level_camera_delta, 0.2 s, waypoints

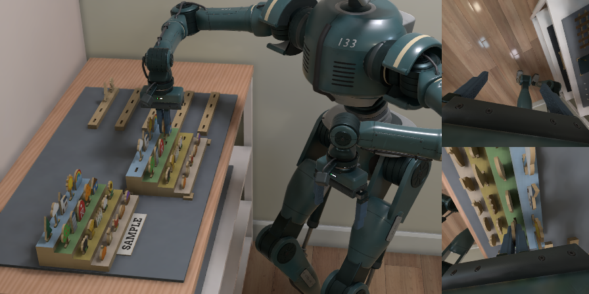R -180 1028 1750, 1 100 1, -99 0 15, 4. L 239 999 1320, 0 100 0, -64 0 77, 110. Base. Camera 1129, -1 53 85, 100 2 0

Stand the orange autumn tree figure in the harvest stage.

R500511500499500500496 L500500500
